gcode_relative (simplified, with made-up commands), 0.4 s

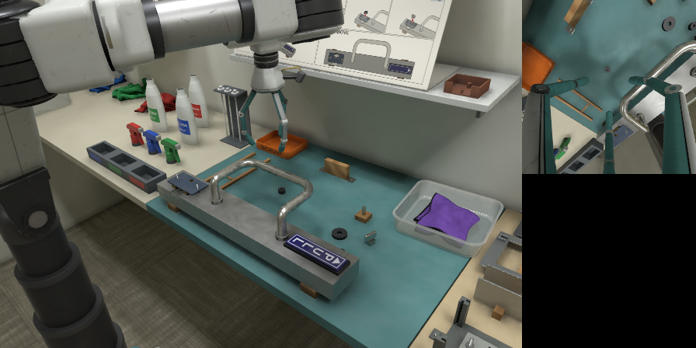R 583 -107 176, 0 1 -100, -99 -16 0, 88, tips 0 -50 199, 44 25 199, -43 26 200. Base. Camera -146 -763 672, 61 59 -52, 66 -75 -8

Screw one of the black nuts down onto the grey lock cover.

G91 G1 X6.9 Y-5.3 Z-88.0 A-0.2 B0.2 C3.7 S88.4
